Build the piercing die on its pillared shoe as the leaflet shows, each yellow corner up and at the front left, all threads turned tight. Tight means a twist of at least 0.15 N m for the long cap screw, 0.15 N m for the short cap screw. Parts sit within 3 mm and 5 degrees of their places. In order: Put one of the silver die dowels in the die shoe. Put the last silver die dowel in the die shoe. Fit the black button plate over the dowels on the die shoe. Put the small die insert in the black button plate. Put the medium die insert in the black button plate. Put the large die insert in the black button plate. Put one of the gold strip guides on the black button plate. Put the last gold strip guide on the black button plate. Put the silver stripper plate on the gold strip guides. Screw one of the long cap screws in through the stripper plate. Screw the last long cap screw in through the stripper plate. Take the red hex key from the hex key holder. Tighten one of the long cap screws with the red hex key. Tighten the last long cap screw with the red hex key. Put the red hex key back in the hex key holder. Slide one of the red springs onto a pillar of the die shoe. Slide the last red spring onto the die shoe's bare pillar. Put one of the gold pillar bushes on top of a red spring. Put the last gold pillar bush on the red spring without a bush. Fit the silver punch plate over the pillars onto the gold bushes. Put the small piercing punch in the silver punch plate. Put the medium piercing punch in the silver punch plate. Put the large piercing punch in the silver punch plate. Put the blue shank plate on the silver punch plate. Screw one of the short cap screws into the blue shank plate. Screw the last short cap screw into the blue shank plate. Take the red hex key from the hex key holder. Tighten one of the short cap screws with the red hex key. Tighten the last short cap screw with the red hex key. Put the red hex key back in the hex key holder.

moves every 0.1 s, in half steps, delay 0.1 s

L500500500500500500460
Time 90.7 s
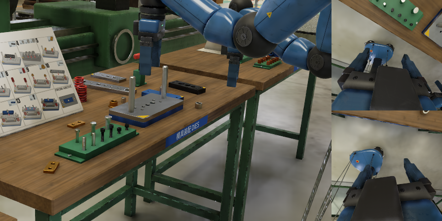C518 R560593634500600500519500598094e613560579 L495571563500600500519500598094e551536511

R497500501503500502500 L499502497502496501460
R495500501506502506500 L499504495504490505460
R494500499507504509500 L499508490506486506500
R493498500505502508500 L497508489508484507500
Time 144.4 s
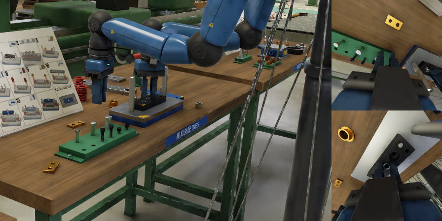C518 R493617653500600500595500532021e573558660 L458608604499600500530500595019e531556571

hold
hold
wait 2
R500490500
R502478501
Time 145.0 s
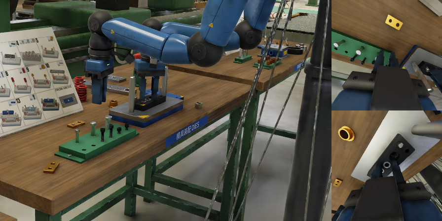C518 R493617653500600500594500533031e573558660 L458608604499600500530500595019e531556571

R509466505500502500500
R520462509500504500500
R537470520500508500500
R558484532500514500510
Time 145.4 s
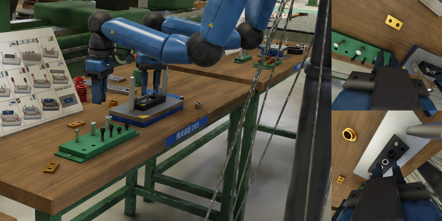C518 R495611654500600500595500531031e575559660 L457608604500600500530500595019e531556571

R575494542502520501500
R587500549500522500500
R594506553500524500500
R594510553501524498500
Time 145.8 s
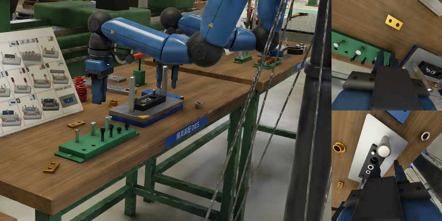C518 R511608663499600500598501518041e590560662 L458608604500600500530500595019e531556571

R591516551501522498500
R584522550500522500500
R569532541501518498500
R550538529503514499500
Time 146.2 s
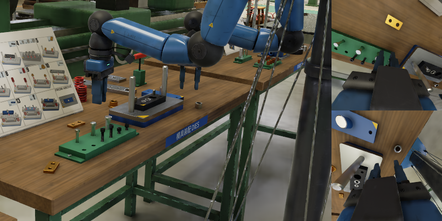C518 R528611673499600500600501503041e609559658 L458608604499600500530500595019e531556571

R531540518
R516534509500502500500
R505524503
R501514503
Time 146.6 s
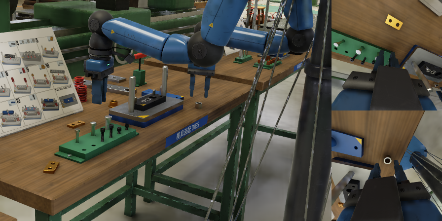C518 R538620679500600500600500494041e615557654 L458608604499600500530500595019e531556571

hold
R500500500
hold
hold
R500510500
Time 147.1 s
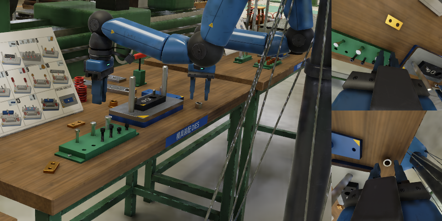C518 R539622679500600500600500494041e615557654 L458608604499600500530500595019e531556571

R502520501501502498500
R502522501
R502518501500500500500
R500510500
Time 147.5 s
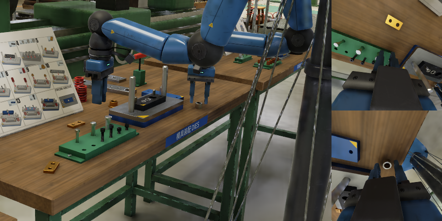C518 R539626679500600500600500493041e614557655 L458608604499600500530500595019e531556571

R501502498
hold
R500500500500500500460
R500500500
hold
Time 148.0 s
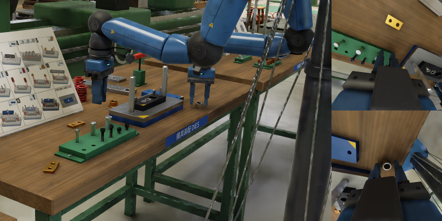C518 R539627679500600500600500493041e614557655 L458608604499600500530500595019e531556571

hold
hold
hold
hold
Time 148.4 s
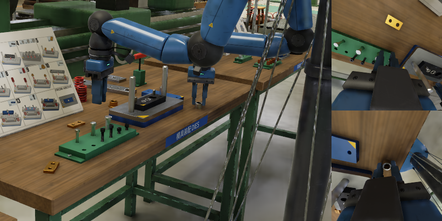C518 R539627679500600500600500493025e614557655 L458608604499600500530500595019e531556571

hold
R500488500
R498472499
R490452494
R479438485
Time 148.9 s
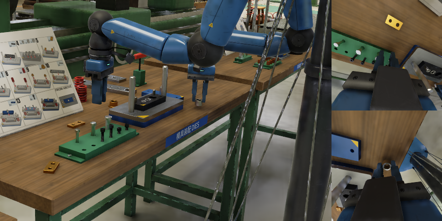C518 R538623679500600500600500493025e614557654 L458608604499600500530500595019e531556571

R455438474500502500500
R432446462499504502500
R414454454499506502500
R402462449500508500500
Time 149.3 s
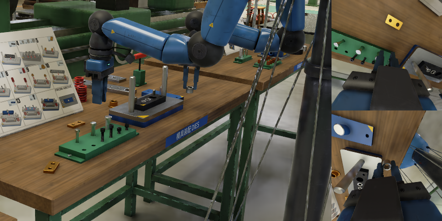C518 R527610672499600501600501491025e608559659 L458608604499600500530500595019e531556571

R397472453500510500500
R401482460499510502500
R417500472497510501500
R435516480498508499500
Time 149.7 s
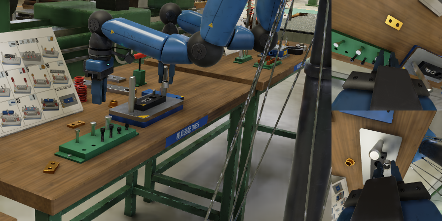C518 R505605662499600501599501484025e587560662 L457608604499600500530500595019e531556571

R458526489500506500500
R480528495
R494522499
R498512499
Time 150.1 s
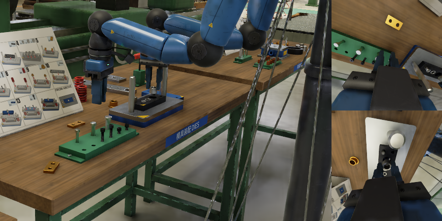C518 R497610660500600501598500481025e577559661 L457608604499600500530500595019e531556571

hold
R502502501
hold
hold
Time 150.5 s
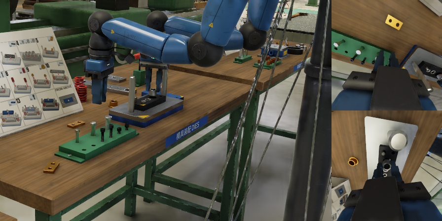C518 R497612660500600501598500481025e577559661 L458608604499600500530500595019e531556571

R500500500
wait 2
R500506500
R500514500498500499500
R500516500
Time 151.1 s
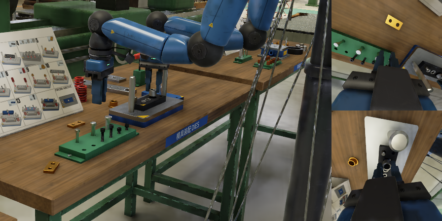C518 R497612660500600501598500481025e577559661 L458608604499600500530500595019e531556571

R500516500
R500516500
R500514500
R500508500
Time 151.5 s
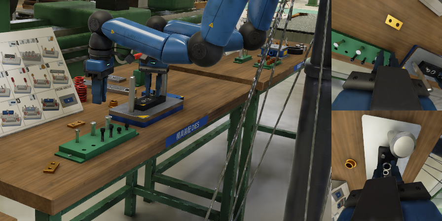C518 R497616660500600500598499481025e577559661 L458608604499600500530500595019e531556571

hold
hold
R500500500500500500510
hold
hold
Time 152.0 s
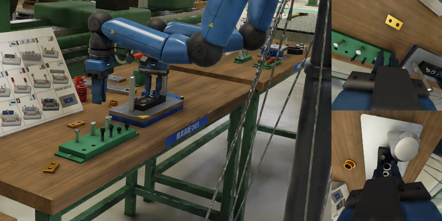C518 R497617660501600500598499481025e577559661 L458608604499600500530500595019e531556571

hold
hold
hold
R501488498 L499500490500486500500
R500476500 L494500478500472500500
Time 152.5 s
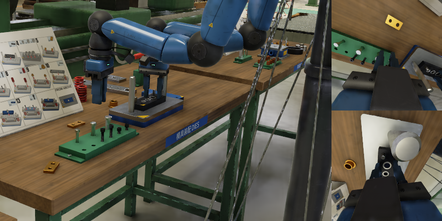C518 R497617660501600500598499481035e577559661 L457608604499600500529500596019e531556571

R495464509500502500500 L490502466500456500500
R488458521500504500500 L487502455500440500500
R474472540500510500500 L486504445500428500500
R460490560501516498500 L485504442500422500500
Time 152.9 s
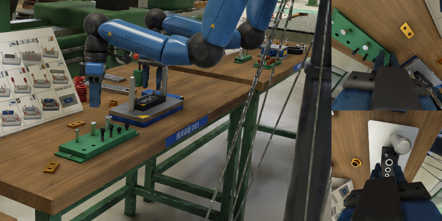C518 R495609663500600500598500478035e575559662 L455608595500600500490500600019e530556569

R447504578500522500500 L483504441500420500500
R440512590501524503500 L483504441500420500540
R442518591501524503500 L483502441500420500540
R450520582501522503500 L483502441498420499540
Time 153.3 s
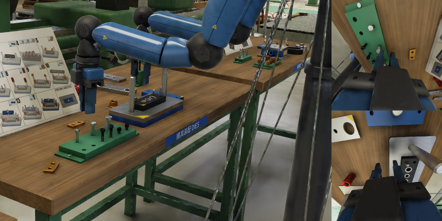C518 R483611681500600500593500462035e564556666 L452609582500600500435500576019e530557566

R461518563502516501500 L484504440498420499540
R471514546502512501500 L484502440500420500540
R482508527 L484502440499420502500
R492502514501504503500 L484504440499418502500
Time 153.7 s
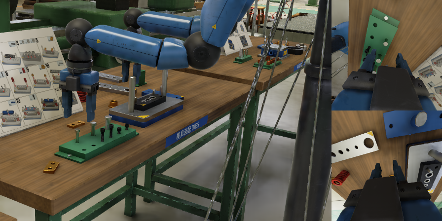C518 R475615694499600500588500452035e553551672 L448610569500600500403500524061e528556563

R497500505 L484504440500418500500
R500500500502500501500 L483504441500420500500
L483504441498420499500
L483506441498420499500
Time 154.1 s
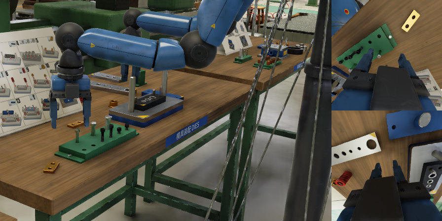C518 R474615695498600500587502451035e552550673 L444611555500600500407500462074e525555559

L483508441499420502500
L483510441499420502500
L486514441500420500500
L485516442498422499500
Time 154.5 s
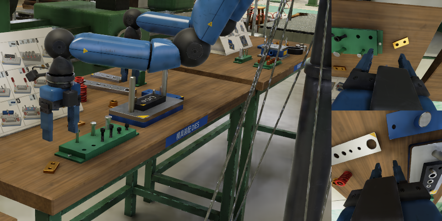C518 R474615695498600501587502451035e552551673 L441613542500600500447500415074e520553555

L487528451498430499500
L490536462499444502500
L495538476499468502500
L495534488499486502500
